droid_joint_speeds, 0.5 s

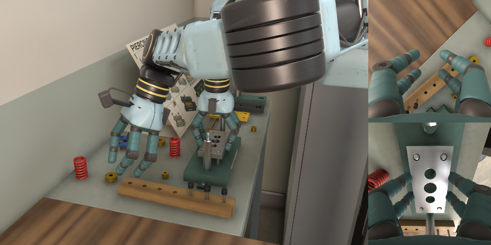R joints 87 1 -107 99 -96 74 98, 329 78 880, 0 0 -100, -100 -1 0, 51, tips 19 -33 130, 19 34 131, -19 34 131, -19 -33 131. L joints 92 71 -107 124 -122 82 14, 447 330 935, 28 29 -91, 71 -70 0, 29, tips 19 23 131, 19 -23 131, -19 -23 131, -19 23 131. Torso joints 725. Base. Camera 166 850 1273, 28 -87 -40, -95 -30 -1

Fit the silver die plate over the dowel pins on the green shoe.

[-0.05, -0.01, -0.04, -0.04, -0.04, -0.04, -0.01, 0.68, 0.000, 0.000, 0.000, 0.000, 0.000, 0.000, 0.000, 0.000, 0.000, 0.000, 0.000, 0.000, 0.00, 0.00, 0.00, 0.00, 0.00, 0.00, 0.00, 0.73, 0.000, 0.000, 0.000, 0.000, 0.000, 0.000, 0.000, 0.000, 0.000, 0.000, 0.000, 0.000, 0.000, 0.000, 0.000, 0.000]
